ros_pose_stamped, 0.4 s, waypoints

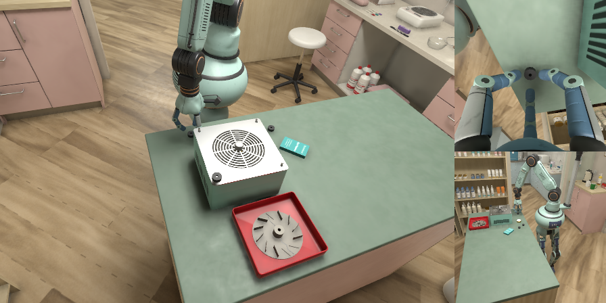R -241 -328 904, 0 0 -100, -72 -70 0, 35, tips 0 -26 146, 22 12 147, -22 13 146. Base. Camera -414 -1019 1560, 29 61 -74, 93 -35 7
pose: {position: {x: -0.2410, y: -0.3278, z: 0.9037}, orientation: {x: 0.921, y: -0.389, z: 0.000, w: 0.000}}
gripper: {position: 0.0351}
thumb: {thumb_x: 0.0000, thumb_y: -0.0257, thumb_z: 0.1462}
index: {index_x: 0.0221, index_y: 0.0123, index_z: 0.1466}
middle: {middle_x: -0.0222, middle_y: 0.0129, middle_z: 0.1460}
base: {forward: 0.0000, left: 0.0000, turn_left: 0.000}

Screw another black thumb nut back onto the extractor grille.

pose: {position: {x: -0.2414, y: -0.3288, z: 0.8779}, orientation: {x: 0.921, y: -0.389, z: 0.000, w: 0.000}}
gripper: {position: 0.0353}
thumb: {thumb_x: 0.0000, thumb_y: -0.0265, thumb_z: 0.1463}
index: {index_x: 0.0226, index_y: 0.0124, index_z: 0.1458}
middle: {middle_x: -0.0224, middle_y: 0.0137, middle_z: 0.1460}
